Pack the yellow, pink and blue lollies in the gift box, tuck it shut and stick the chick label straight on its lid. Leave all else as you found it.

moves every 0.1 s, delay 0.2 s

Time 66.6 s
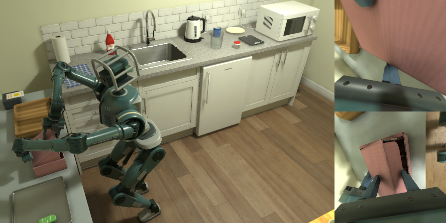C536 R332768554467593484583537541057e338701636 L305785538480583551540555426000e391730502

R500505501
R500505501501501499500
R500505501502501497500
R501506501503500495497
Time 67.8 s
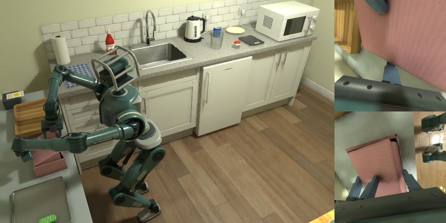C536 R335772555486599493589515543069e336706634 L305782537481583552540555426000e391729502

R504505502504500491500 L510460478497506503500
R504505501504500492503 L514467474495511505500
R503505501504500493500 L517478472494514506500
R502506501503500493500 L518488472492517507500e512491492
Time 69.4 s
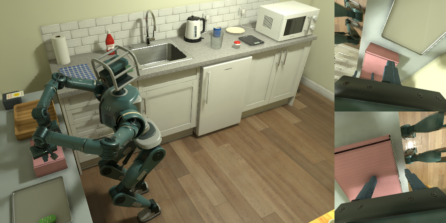C536 R337776556514599506589485543076e332716628 L347757501476595522419493442000e433719482

L505501501
L501501501
hold
hold
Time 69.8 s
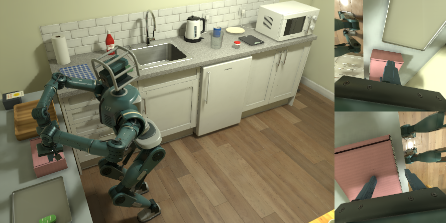C536 R337776556514599506589485543076e332716628 L352757502474595519413485453000e440721480

R502493501
R501483501
R495473505500500500500
R488470512499500502495
R476475522498500505500
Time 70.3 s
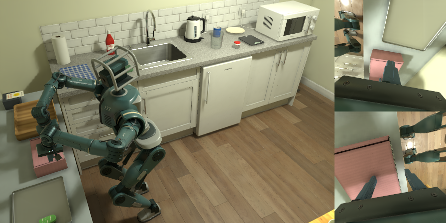C536 R337773557514599507589484543076e332714628 L352757502474595519413486453000e439721480

R467483531497500507494e497488535 L500500500
R462488535496500508500e497490540
R462489537496500509495
R462490539496500509500
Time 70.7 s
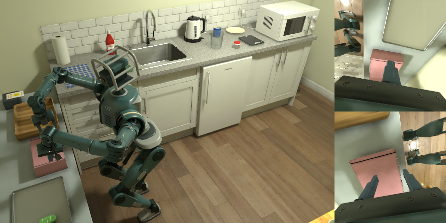C536 R328763565508600504590492543066e332709638 L352757502474595519413486453000e439721480

R463491541497500509497
R463494546497500508500
R465497551497500508500
R466499555496501508500e506508553
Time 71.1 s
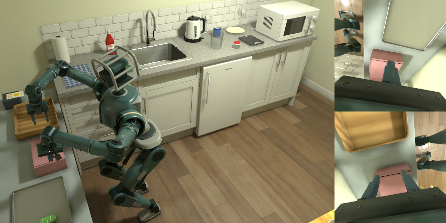C536 R311758582494600497590507543058e331708657 L352757502474595519413486453000e439721480

R467500555496501508496e510510551
R467501556497500509500e512515550
R467502556497500509500e513518546
R468501556497500508500e514519542
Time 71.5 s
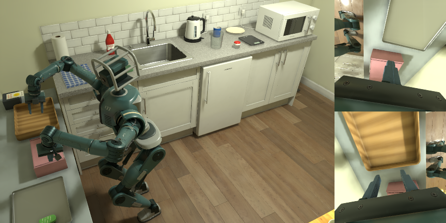C536 R293757608480598490588522542054e334714685 L352757502474595519413486453000e439721480

R467501557496500508495e515521539
R467501557496500508500
R467501557497500508500
R467501557497501508500
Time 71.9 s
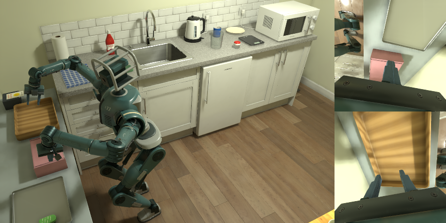C536 R281758629470594485585533541049e339720699 L352757502474595519413486453000e439721480

R467501556496501508496
R467500556496500509500
R467500556497500509500
R468502555497501509500
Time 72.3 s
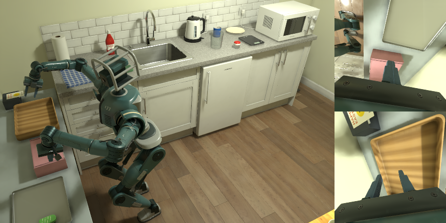C536 R266758654459589480581546538045e345730710 L352757502474595519413486453000e440721480

R469504552496501509497e507506507
R472509545496500509500
R475513537497500509500
R479518528497501508500
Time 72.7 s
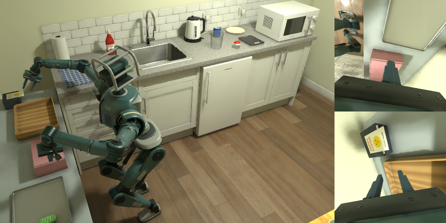C536 R250759680446581475573559534042e349736715 L352757502474595519413486453000e439721480

R483518522497501507500
R488514515497500506500
R492510509498500504500
R496505504
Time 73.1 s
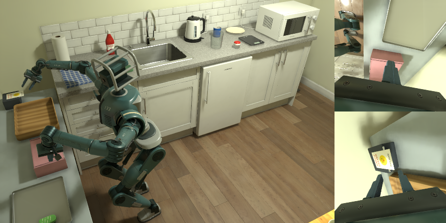C536 R241767692438573471566568530042e349739716 L352757502474595519413486453000e439721480

R499502501500500501500
hold
R500500500
R498501500
